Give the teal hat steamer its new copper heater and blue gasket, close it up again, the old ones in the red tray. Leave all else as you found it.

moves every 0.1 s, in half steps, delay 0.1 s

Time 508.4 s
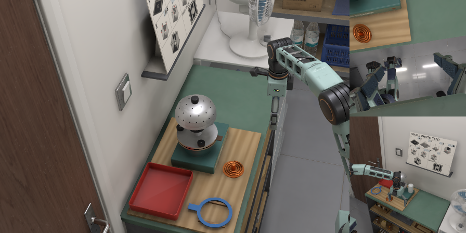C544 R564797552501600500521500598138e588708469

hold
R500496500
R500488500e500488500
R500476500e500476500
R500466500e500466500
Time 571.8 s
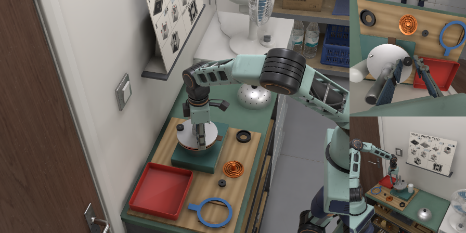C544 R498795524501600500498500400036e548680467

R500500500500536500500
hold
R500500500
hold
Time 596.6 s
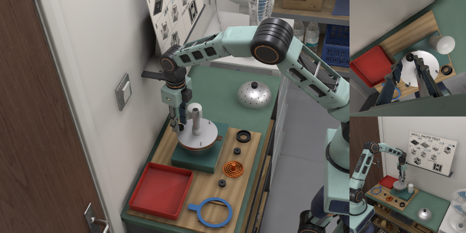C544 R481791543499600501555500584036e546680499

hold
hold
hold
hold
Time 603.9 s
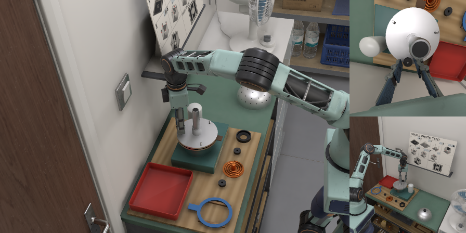C544 R481796545499600500504500400036e536690485

R500500500498608499500
R500500500498588499500
R498500499500564500464
R500500500500536500500
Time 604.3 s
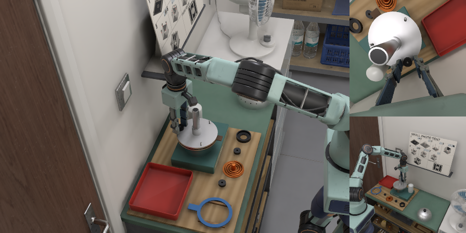C544 R481796544499600501436500423036e533695480

hold
hold
hold
hold
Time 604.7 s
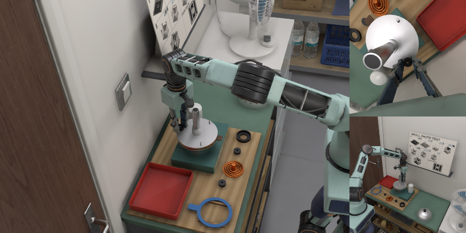C544 R481796544500600501429500430026e533696479

R500500500500492500500
R500500500500450500500
R500500500502406501500
R500500500503386500500e513480520
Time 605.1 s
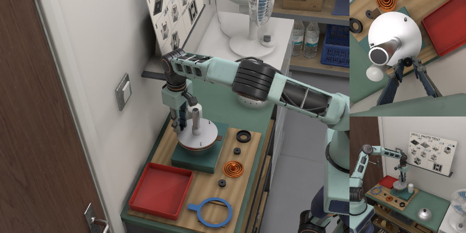C544 R481796545499600500449500414026e533695480

R500500500503382500500
R500500500503384500500
R500500500503384500500
R500500500503382500500
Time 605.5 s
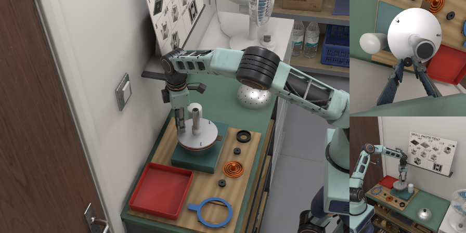C544 R481796545499600500534500406026e537690486

R500500500503380500500
R500500500504382501500
R500500500503382502500
R500500500502384501500
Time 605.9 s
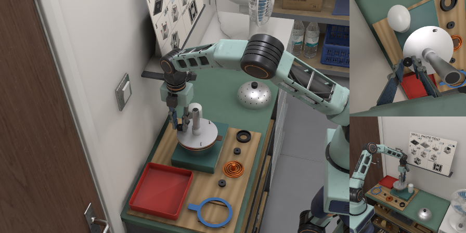C544 R481796545500600501595500469026e540686492

R500500500502382501500e515488524
R500500500502384501500
R500500500503382500500
R500500500503382500500
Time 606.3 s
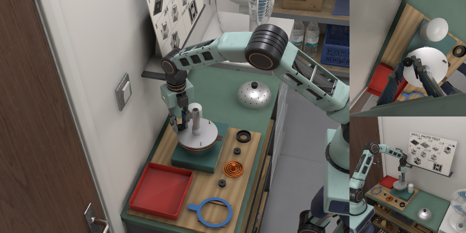C544 R481796544499600501584500554025e543683498

R500500500501384498500
R500500500502384497500
R502500501504382498500
R502500501503382500500
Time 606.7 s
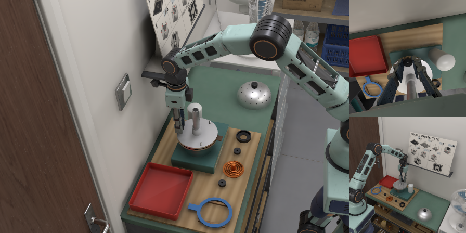C544 R481796544499600500511500599025e547681505

R502500501503382500500
R502500501503384500500
R502500501504382501500
R502500501504382501500
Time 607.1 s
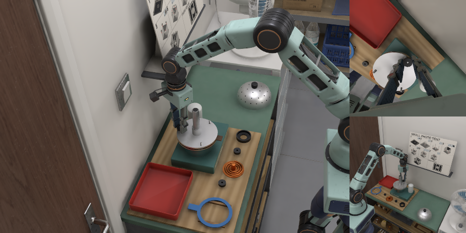C544 R481796544499600500429500570025e550681512

R502500501504384501500
R500498500504382501500
R500498500503382500500
R502498501503384500500e512502524
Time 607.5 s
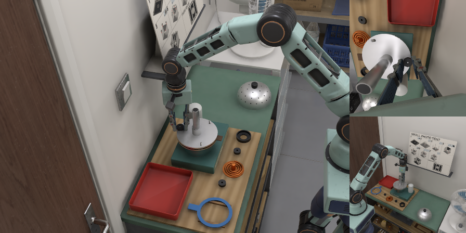C544 R481796544499600501401499488025e553681519

R502498501503384500500
R500498500501382498500
R500500500501390498500
R500498500501432498500
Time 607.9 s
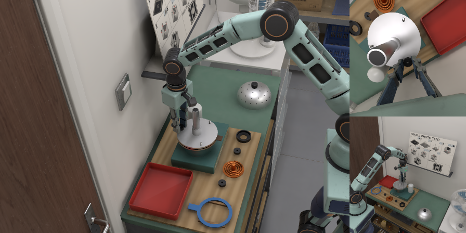C544 R481796544499600500446500416025e556682525

hold
hold
hold
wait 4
R500496500502500501510
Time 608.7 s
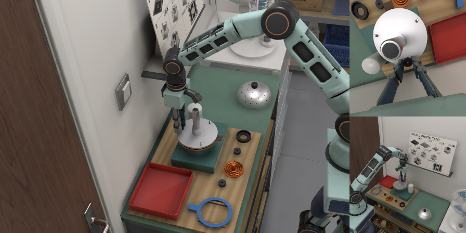C544 R481796544499600500463500407025e557683528

hold
hold
hold
R500502500498526499500
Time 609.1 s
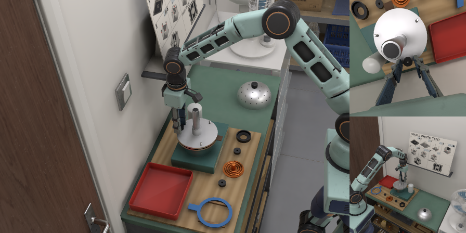C544 R481795544499600501463500407036e557682528

R500504500498570499500
R500504500500602500500
R501500498499612502500
R501500498499614502500
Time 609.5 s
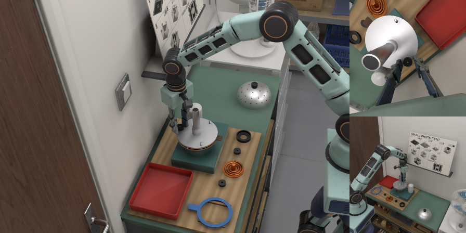C544 R481796544499600501419500441036e555682524

R500500500497614500500
R499500502497614500500
R499500502499612502500
R500500500500612500500
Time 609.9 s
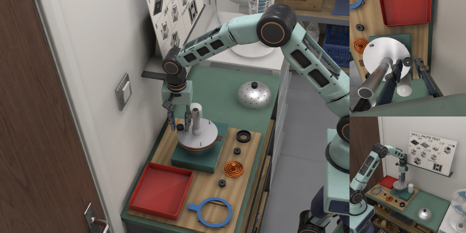C544 R481796544499600500403499523036e553681518

R501500498498614499500
R500500500497612500500
R500500500499612502500
R500500500499614502500
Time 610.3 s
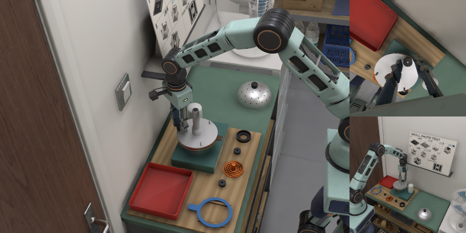C544 R481796544499600501455499589036e550680512

R500500500497612500500
R500500500497614500500
R500500500499612502500
R501500498497612500500
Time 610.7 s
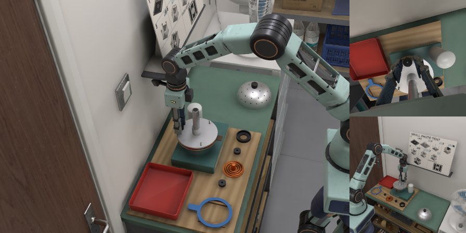C544 R481796544499600501538500592036e547681505

R500500500497614500500
R499500502498614499500
R500502500498612499500
R500500500499614502500
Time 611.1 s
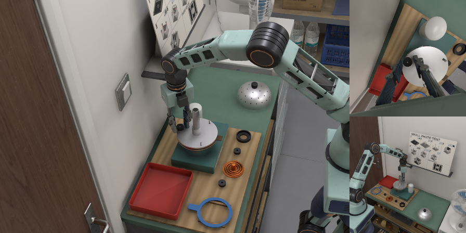C544 R481796545500600501595500531036e544682499

R500500500499614502500e484512465
R501500498497612500500
R498500499497612500500
R500500500498612499500
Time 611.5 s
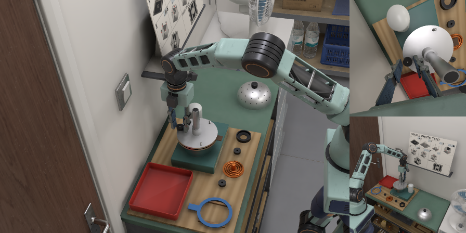C544 R481796544499600500585501448036e541685493

R500500500500614500500
R500502500499614502500
R502502501497614500500
R500500500497612500500
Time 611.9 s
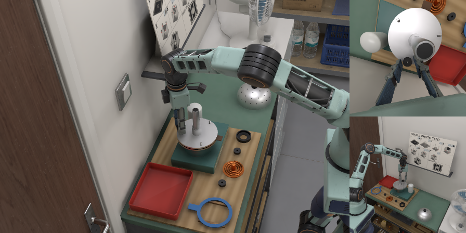C544 R481796544499600501516501401036e537689487

R498500499498612499500e483526469
R500500500500600500500
R500500500499578502500
R502500501499550502464
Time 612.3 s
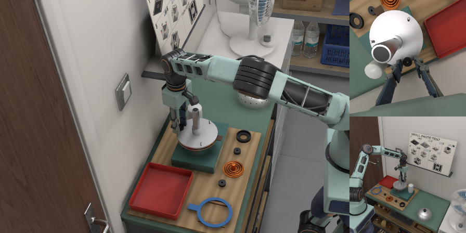C544 R481796544499600501441500419036e534694481

R500500500500520500500
hold
R500500500
hold
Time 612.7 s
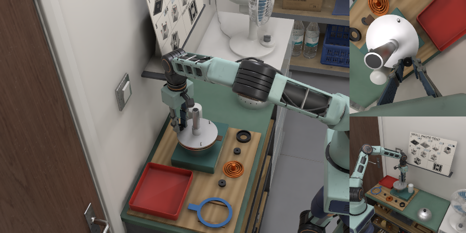C544 R481796545499600501429500429025e534695480

hold
R500500500500474500500
R500500500501426498500
R500500500501394498500
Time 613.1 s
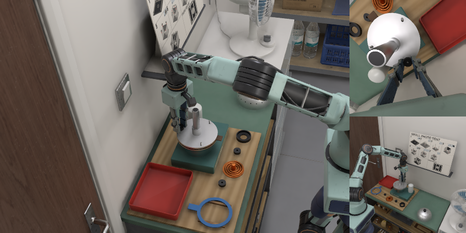C544 R481796545499600501441500419025e534694480

R500500500503384500500
R500500500502382501500e514480521
R500500500503382500500
R500500500503382500500
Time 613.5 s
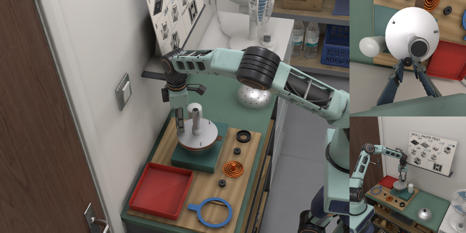C544 R481796545499600501525501403024e537690486

R500500500503382500500
R500500500502382501500
R500500500502382501500
R500500500503382500500
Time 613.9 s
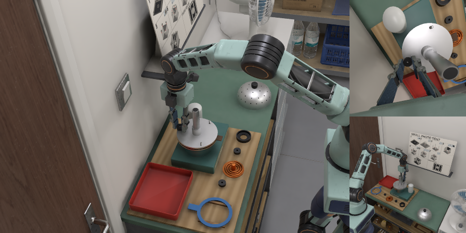C544 R481796544499600501591501459024e540686492

R500500500503384500500
R500500500501382498500
R500500500501382498500
R500500500501382498500
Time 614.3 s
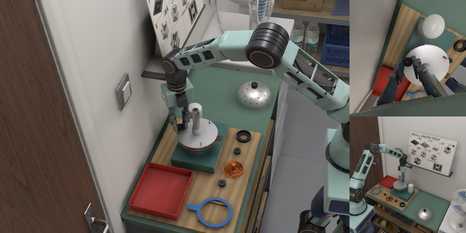C544 R481796544499600501589501545024e544682499

R500500500503384500500
R500500500504384498500
R500500500504382498500
R500500500503382500500
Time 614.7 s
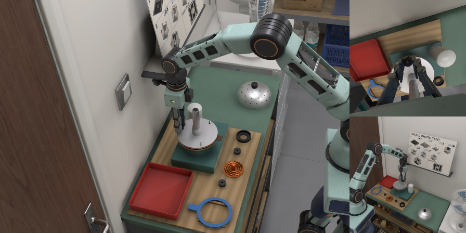C544 R481796544499600500521500598024e547681506

R500500500503382500500
R500500500504382501500
R500500500504382501500e513496520
R500500500503384500500
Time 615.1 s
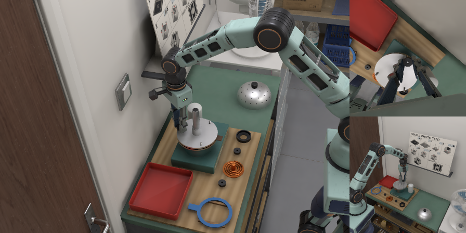C544 R481796544500600500436500577024e550680513

R500500500503382500500
R500500500502380501500
R500500500502382501500
R500500500503384500500
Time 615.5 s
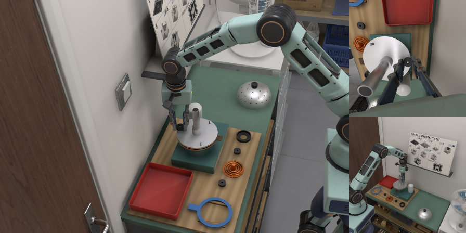C544 R481796544500600500400500510024e553681519

R500500500503384500500
R500500500503382500500
R500500500503382500500
R500500500501410498500
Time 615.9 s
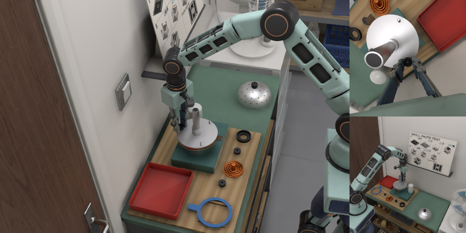C544 R481796544499600500439500421024e556682526

R500500500501458498500
hold
hold
hold
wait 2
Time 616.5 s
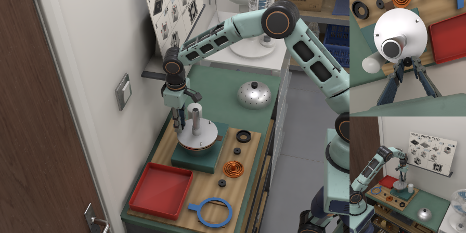C544 R481796544500600500464500407024e557683529

R500502500
hold
hold
R500502500502500501512
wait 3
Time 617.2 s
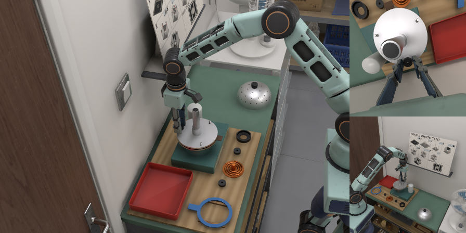C544 R481796544499600501464500407035e557683529

R500500500500524500500
R500502500499570502500
R500502500499602502500
R500500500497612500500
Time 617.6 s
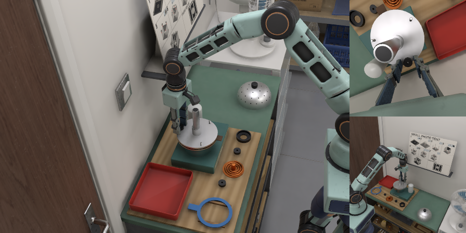C544 R481796544499600501443500418036e556682527

R500498500497614500500
R500500500499614502500
R500500500500614500500
R498500499497612500500
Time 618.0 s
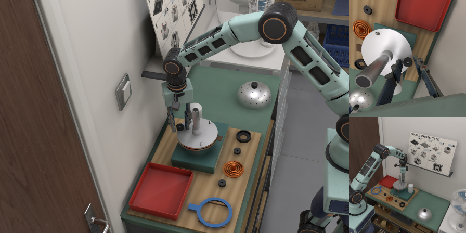C544 R481796544499600501400499491036e554681521

R498500499497612500500
R500500500499612502500
R500498500500614500500
R500500500497614500500
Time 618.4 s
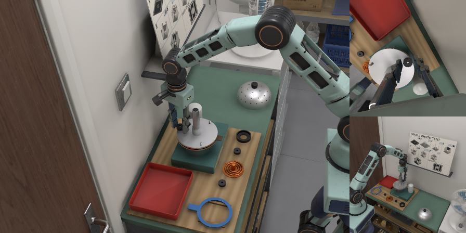C544 R481796544499600501428499569036e551680514

R500502500497614500500
R502500501497614500500
R500500500499612502500
R500500500500612500500
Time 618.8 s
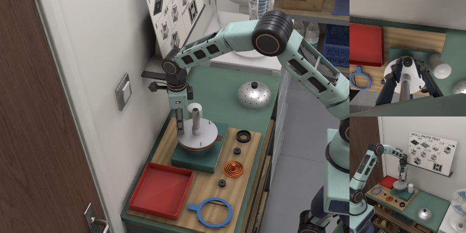C544 R481796544499600500506500600036e548680508

R500500500498614499500
R500500500497612500500
R500500500497614500500
R500500500499612502500
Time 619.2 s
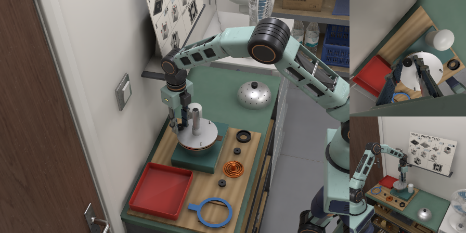C544 R481796544499600501580500561036e545682502

R500500500499614502500
R501500498497614500500
R500500500497612500500e481516465
R500502500498612499500
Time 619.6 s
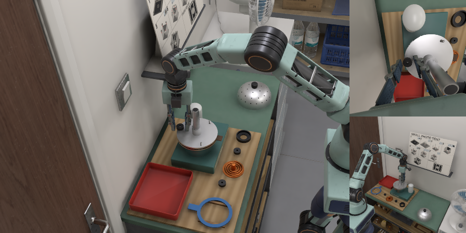C544 R481796544499600500598501479036e542684496

R500500500500614500500
R500500500499614502500
R500500500497612500500
R500502500497612500500
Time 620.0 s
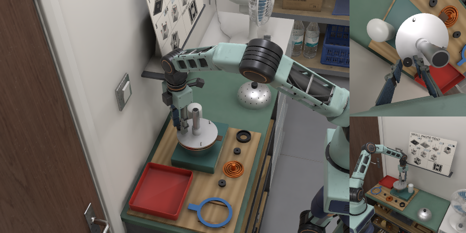C544 R481796545499600501547501412036e538687489

R500500500500614500500
R501500498498614499500
R498500499497602500500
R499502502499578502500
